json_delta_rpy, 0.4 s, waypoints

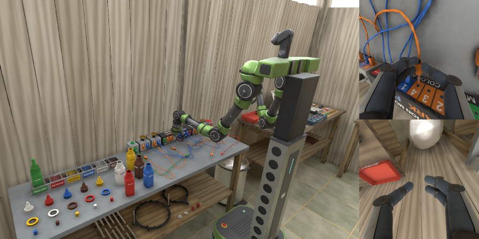R 483 -460 270, 43 -11 -90, 19 98 -3, 23, tips 0 -21 146, 12 19 147, -12 19 147. L 588 290 48, 5 -48 -88, 7 88 -47, 6, tips 0 12 143, 12 -10 146, -12 -12 146. Base. Camera -673 1376 902, 71 -60 -38, -63 -78 5

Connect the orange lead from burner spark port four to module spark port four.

{"right": {"position": {"x": 0.1, "y": -0.2, "z": -0.1}, "thumb": {"thumb_x": 0.0, "thumb_y": -0.1, "thumb_z": 0.0}, "index": {"index_x": 0.0, "index_y": 0.6, "index_z": 0.2}, "middle": {"middle_x": 0.0, "middle_y": 0.3, "middle_z": 0.4}}, "left": {"position": {"x": 6.9, "y": -1.5, "z": -1.2}, "rotation": {"roll": 0.3, "pitch": -0.2, "yaw": -0.1}, "grip": 0.00, "thumb": {"thumb_x": 0.0, "thumb_y": -22.9, "thumb_z": -12.4}, "index": {"index_x": 0.0, "index_y": 19.4, "index_z": -9.5}, "middle": {"middle_x": 0.0, "middle_y": 19.4, "middle_z": -8.8}}, "base": {"forward": 0.2, "left": 0.0, "turn_left": 0.0}}
